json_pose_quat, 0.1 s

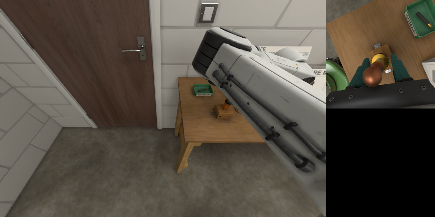R 749 -324 131, 26 31 -91, 78 -63 0, 47. Base. Head -25 50. Camera 512 163 550, 58 -27 -77, -42 -91 0
{"arm": {"position": [0.749, -0.324, 0.131], "rotation": [0.088, -0.883, -0.421, -0.189], "gripper": 0.047}, "base": [0.000, 0.000, 0.000], "head": [-0.429, 0.874]}

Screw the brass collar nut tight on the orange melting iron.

{"arm": {"rotation": [0.098, -0.857, -0.472, -0.183], "gripper": 0.020}, "head": [-0.431, 0.874]}
